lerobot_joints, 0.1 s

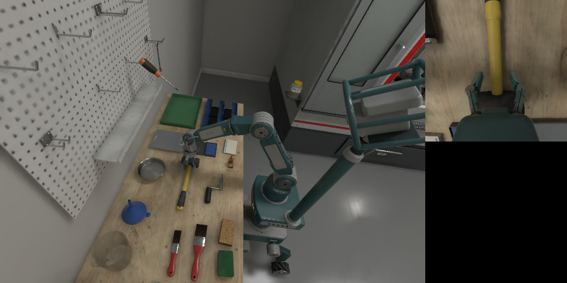R joints 7 29 95 -156 -60 -109, 543 12 948, 0 36 -93, 100 -1 -1, 46. Base. Camera 437 648 1857, -1 -70 -72, -99 -10 10
{"j1.pos": 6.5, "j2.pos": 29.0, "j3.pos": 95.5, "j4.pos": -156.0, "j5.pos": -60.4, "j6.pos": -108.6, "grip.pos": 66, "forward.pos": 0.0, "left.pos": 0.0, "turn_left.pos": 0.0}

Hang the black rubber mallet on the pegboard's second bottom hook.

{"j1.pos": 6.6, "j2.pos": 30.3, "j3.pos": 96.5, "j4.pos": -155.7, "j5.pos": -58.0, "j6.pos": -110.2, "grip.pos": 66, "forward.pos": 0.0, "left.pos": 0.0, "turn_left.pos": 0.0}
